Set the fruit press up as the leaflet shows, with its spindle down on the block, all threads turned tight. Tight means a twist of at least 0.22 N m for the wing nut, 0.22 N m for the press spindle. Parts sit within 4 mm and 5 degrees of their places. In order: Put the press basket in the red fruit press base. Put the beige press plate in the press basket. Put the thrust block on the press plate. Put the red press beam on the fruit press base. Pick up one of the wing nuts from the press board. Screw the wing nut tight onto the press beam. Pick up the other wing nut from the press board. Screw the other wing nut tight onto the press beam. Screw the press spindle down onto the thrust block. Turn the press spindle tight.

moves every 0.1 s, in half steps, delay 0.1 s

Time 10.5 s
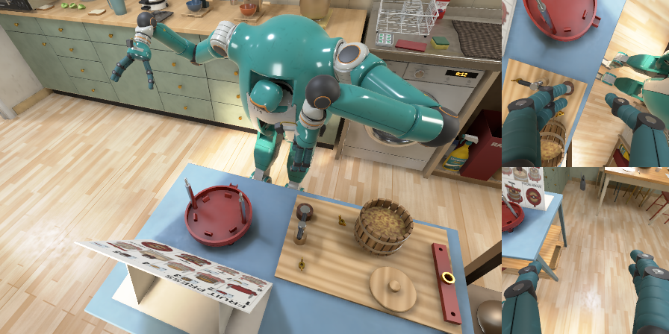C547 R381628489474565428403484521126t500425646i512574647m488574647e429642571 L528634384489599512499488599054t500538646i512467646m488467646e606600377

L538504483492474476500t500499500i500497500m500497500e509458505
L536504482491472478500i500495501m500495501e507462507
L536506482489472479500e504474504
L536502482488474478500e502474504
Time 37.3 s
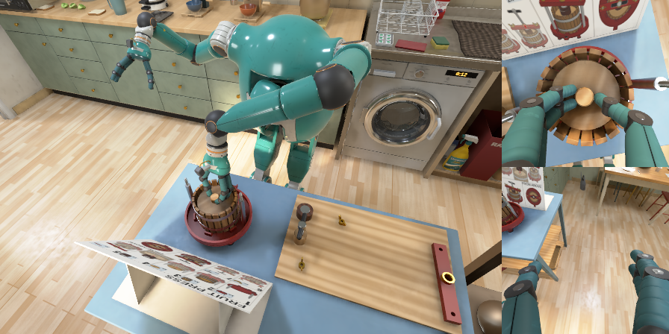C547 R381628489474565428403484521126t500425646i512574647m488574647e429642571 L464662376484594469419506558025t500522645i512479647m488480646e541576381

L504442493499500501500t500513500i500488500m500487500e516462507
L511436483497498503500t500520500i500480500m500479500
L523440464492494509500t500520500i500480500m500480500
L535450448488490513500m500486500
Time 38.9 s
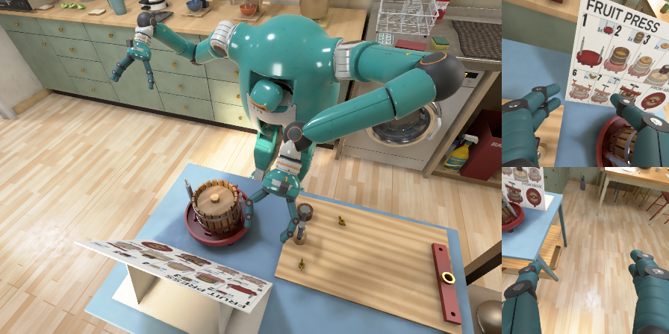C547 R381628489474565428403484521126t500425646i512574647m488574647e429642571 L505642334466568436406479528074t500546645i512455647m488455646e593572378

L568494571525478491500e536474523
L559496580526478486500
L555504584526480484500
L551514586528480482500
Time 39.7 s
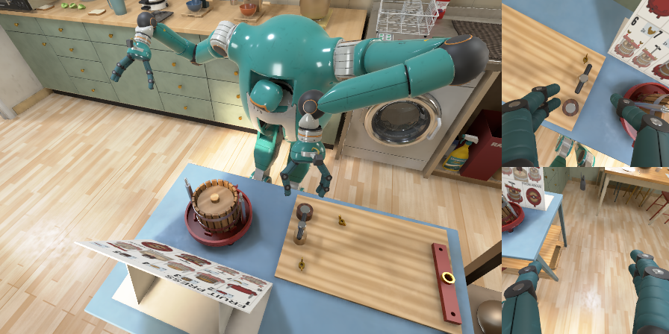C547 R381628489474565428403484521126t500425646i512574647m488574647e429642571 L531648367496591458401492492074t500546645i512455647m488455646e602566383

L521582536511492491500e468532476
L514578524507494496500
L508568515
L503558508501498499500
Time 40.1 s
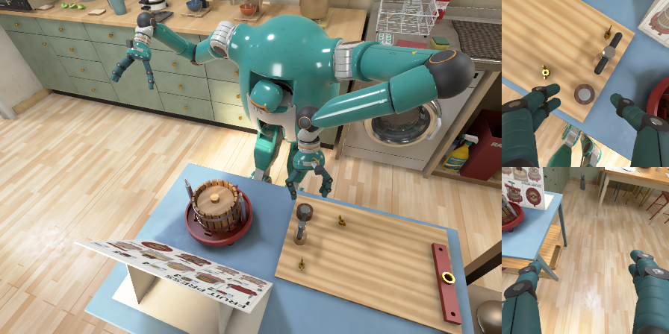C547 R381628489474565428403484521126t500425646i512574647m488574647e429642571 L537665375505594466401499485074t500546645i512455647m488455646e596573378

L502546504
L501534501
L500518500
L500506500
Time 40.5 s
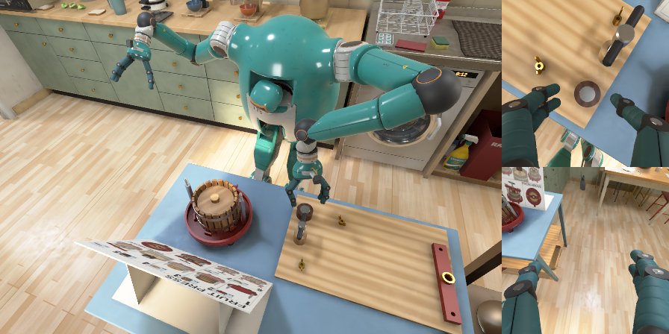C547 R381628489474565428403484521126t500425646i512574647m488574647e429642571 L537676376506594466401500484074t500546645i512455647m488455646e592579375

hold
hold
hold
L496518499t500495500i500505500m500505500
L490536499e477518489
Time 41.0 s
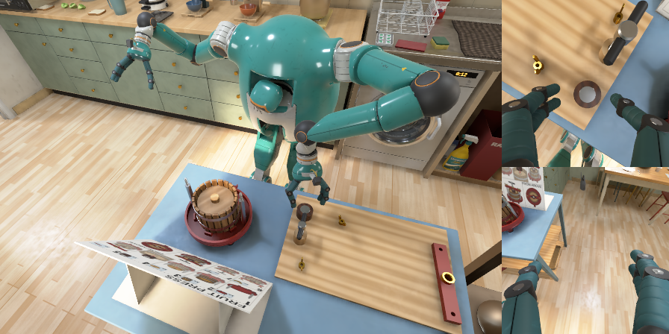C547 R381628489474565428403484521126t500425646i512574647m488574647e429642571 L537678376506594466401500484073t500545645i512456647m488456646e591581374

L492544500t500495500m500505500e474524490
L496542499t500499500i500501500m500501500e483526492
L500536500501500501500t500493499i500506499m500506499
L501526501t500497500i500503500m500503500
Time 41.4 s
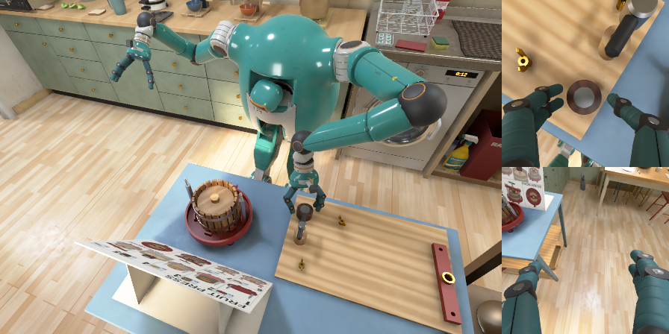C547 R381628489474565428403484521126t500425646i512574647m488574647e429642571 L536686376506594466401500484065t500541645i512460647m488460646e587585373

L501512501t500493500i500506500m500506500
L500504500t500501500i500500501m500500501
Lt500502500i500499500
Lm500498500
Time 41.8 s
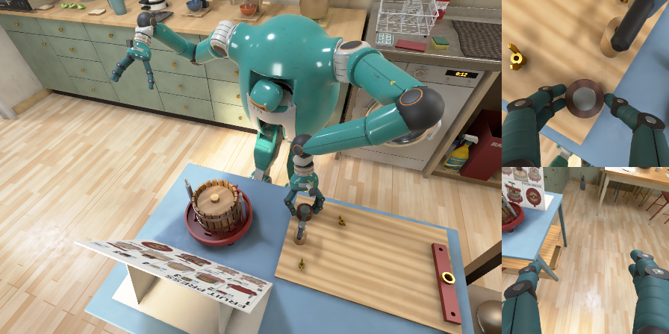C547 R381628489474565428403484521126t500425646i512574647m488574647e429642571 L536689376505594467401500484056t500537645i512464647m488464647e587588372

Lt500496501i500505500m500505500
Li500505500
Lt500495500i500505500m500505500
Lt500495500i500505500m500505500
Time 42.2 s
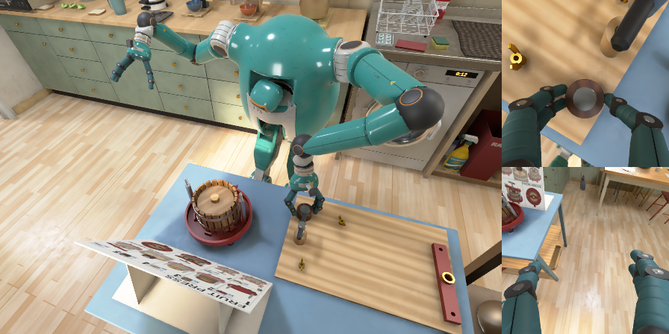C547 R381628489474565428403484521126t500425646i512574647m488574647e429642571 L536689376505594467401500484051t500534646i512467647m488467647e587588372

Lt500489497i500508498m500508498
Lt500479494i500516496m500516496
Lt500473490i500520494m500520494
Lt500476492i500518495m500518495
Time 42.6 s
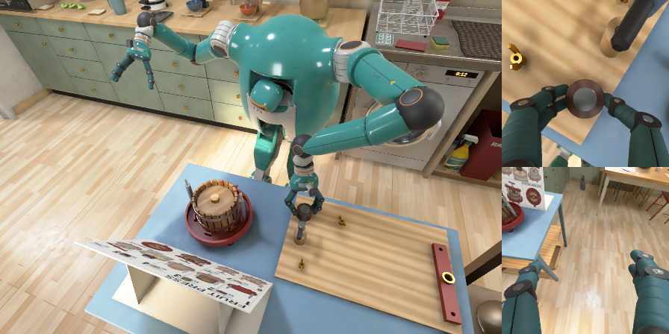C547 R381628489474565428403484521126t500425646i512574647m488574647e429642571 L536689376505594467401500484046t500531645i512469646m488469646e587588372

Lt500477493i500519495m500519495
Lt500479494i500518496m500518496
hold
L500496500t500480494i500517496m500517496
L500480500t500481495
L499460501m500516496
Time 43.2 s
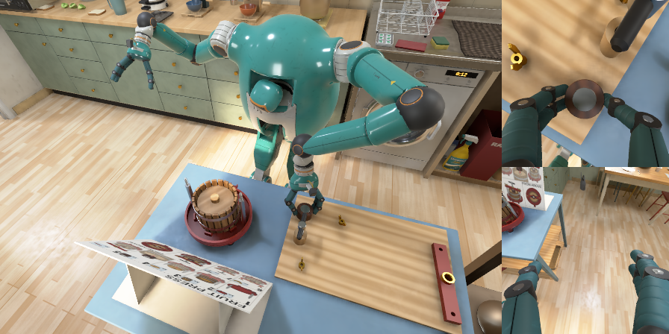C547 R381628489474565428403484521126t500425646i512574647m488574647e429642571 L536687376505594467401500484046t500531645i512469646m488469646e587587373

L493440504501504499500i500516496
L485426510501506499500e505448513
L470420521501512499500e492444512
L456422530503518500500e478448512
